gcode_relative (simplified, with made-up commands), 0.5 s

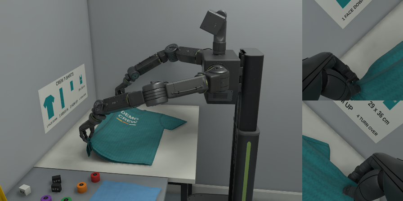R 664 -345 110, 0 0 -100, 100 -4 0, 1, tips 14 31 104, 18 44 106, 7 44 106, -11 39 102, -23 40 91. L 690 253 110, 0 0 -100, -100 4 0, 0, tips 12 -34 103, 17 -47 106, 3 -45 106, -11 -39 102, -24 -40 92. Base. Camera 200 1500 775, 13 -93 -34, -99 -13 -3

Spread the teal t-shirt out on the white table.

T1 G91 G1 X0.2 Y0.0 Z9.7 A0.0 B0.0 C0.0 S0.0
T2 G91 G1 X0.5 Y0.1 Z10.0 A0.0 B0.0 C0.0 S0.4
T2 M100 (thumb) 0.5 -1.5 -1.4
T2 M100 (index) -1.1 1.8 0.4
T2 M100 (middle) 0.3 1.1 -0.4
